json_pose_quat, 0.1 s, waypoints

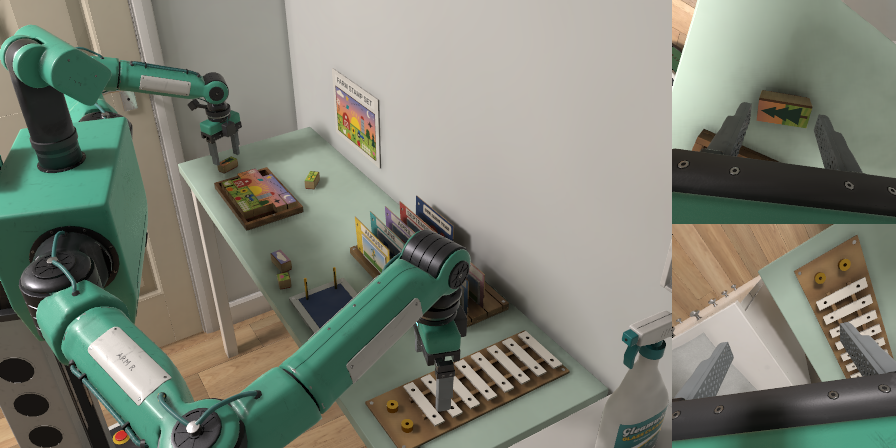R 601 -399 221, 0 0 -100, 0 100 0, 110. L 290 698 45, 0 0 -100, 78 63 0, 65. Base. Camera 393 -1112 1004, 9 82 -57, 99 -15 -6
{"right": {"position": [0.601, -0.399, 0.221], "rotation": [0.001, 0.000, -1.000, 0.000], "gripper": 0.110}, "left": {"position": [0.290, 0.698, 0.045], "rotation": [0.002, 0.430, 0.903, 0.001], "gripper": 0.065}, "base": [0.000, 0.000, 0.000]}

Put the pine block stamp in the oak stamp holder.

{"right": {"position": [0.601, -0.399, 0.220]}, "left": {"position": [0.291, 0.698, 0.034], "rotation": [0.001, 0.427, 0.904, 0.002], "gripper": 0.066}}
